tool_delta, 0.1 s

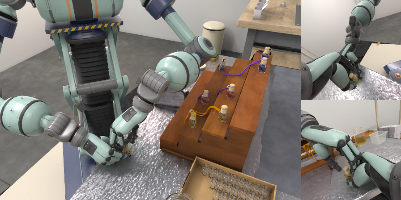R -90 594 531, 68 62 40, 51 0 -86, 5, tips 14 34 124, 16 62 126, 7 45 63, -10 43 56. L -84 558 534, 0 100 0, 83 0 55, 31, tips 15 -24 124, 24 -70 125, 6 -70 125, -10 -40 66. Camera 609, -1 59 81, 100 1 0

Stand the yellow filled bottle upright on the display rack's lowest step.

R499500501500500500495t501509498i502490497m500500500r500499500 L500499500500500475501t500500500i500500500m500500500r500500499
